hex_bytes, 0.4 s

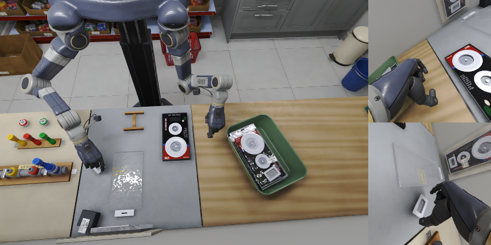R -384 900 249, -21 95 -23, 74 0 -68, 53, tips 15 0 124, 15 94 126, 6 44 74, -10 40 66, -22 39 59. L 125 853 400, -16 99 -3, -5 2 100, 31, tips 16 -15 107, 16 -78 107, 6 -44 74, -9 -40 66, -21 -39 59. Base. Camera 951, 2 89 45, 100 -2 0

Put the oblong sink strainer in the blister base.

8358109408017EA7E071F800800800800800800800800800800800800800800800800800800800800800ADC800800800800800800800800800800800800800800800800800800
